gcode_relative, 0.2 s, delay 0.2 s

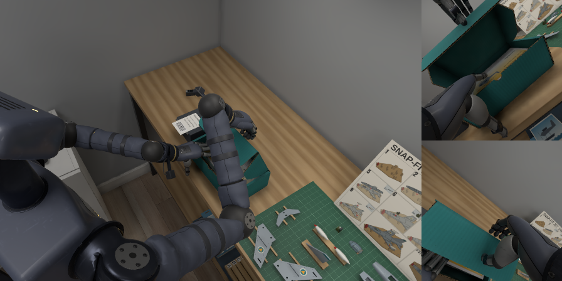R 611 -103 1051, -2 0 -100, 94 -34 -1, 50, tips 15 14 125, 21 79 126, 4 79 125, -13 80 121, -28 82 109. L 545 0 870, 28 -16 -95, -83 45 -32, 96, tips 16 12 123, 24 -131 110, 4 -144 110, -17 -138 104, -34 -113 96. Base. Camera 26 -460 1837, 51 40 -76, 61 -79 -1

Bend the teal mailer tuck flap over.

T1 G91 G1 X0.0 Y0.0 Z0.0 A0.0 B0.0 C0.0 S48.1
T2 G91 G1 X-3.1 Y-3.5 Z-3.3 A0.9 B1.4 C0.3 S96.0
T2 M100 (index) 0.2 -1.0 -0.9
